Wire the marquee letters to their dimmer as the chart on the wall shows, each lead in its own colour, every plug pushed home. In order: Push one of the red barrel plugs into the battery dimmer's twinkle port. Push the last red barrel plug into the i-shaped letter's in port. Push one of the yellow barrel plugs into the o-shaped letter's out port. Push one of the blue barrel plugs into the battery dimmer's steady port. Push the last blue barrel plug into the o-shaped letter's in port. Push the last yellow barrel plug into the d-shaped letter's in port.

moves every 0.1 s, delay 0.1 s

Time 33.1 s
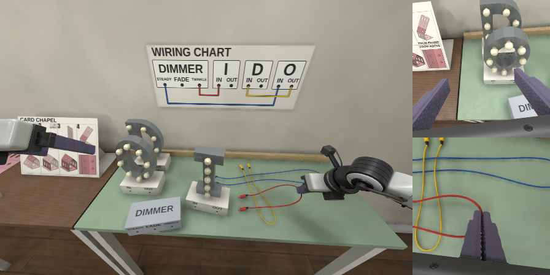C534 R594627340501588547600501496003e633559246 L409564329496574567600500505111e364553240 E502534

R511536499498500499500
R507530499498500500500
R506524499
R504518500499500500500
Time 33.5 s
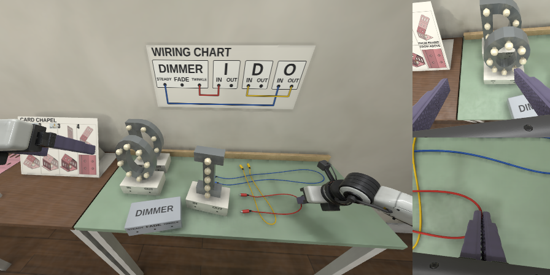C534 R598641340502590544600500496003e632562247 L409564329496574567600500505111e364553240 E502534

R503513500499500500500
hold
R500502500
R500500500
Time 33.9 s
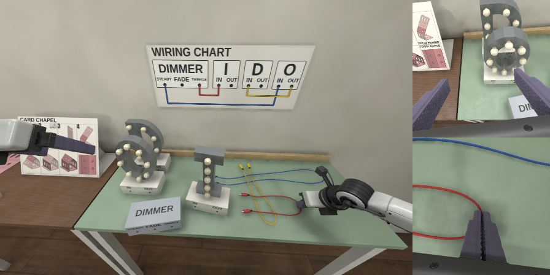C534 R599647340501590543600500496003e631565247 L409564329496574567600500505111e364553240 E502534

hold
hold
hold
hold
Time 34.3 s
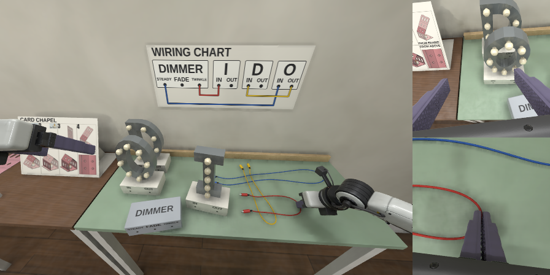C534 R599647340502590543600500496003e631565247 L409564329496574567600500505111e364553240 E502534

hold
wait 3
R500500500500500500528
hold
hold
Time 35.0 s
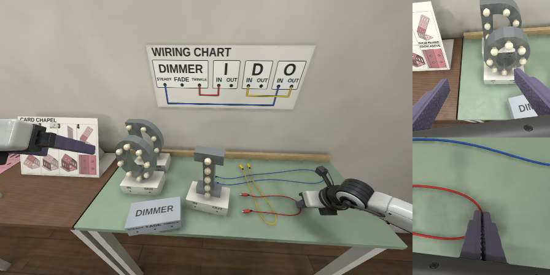C534 R599647340502590543600500496003e631564247 L409564329496574567600500505111e364553240 E502534

hold
hold
hold
R500494498500499500500
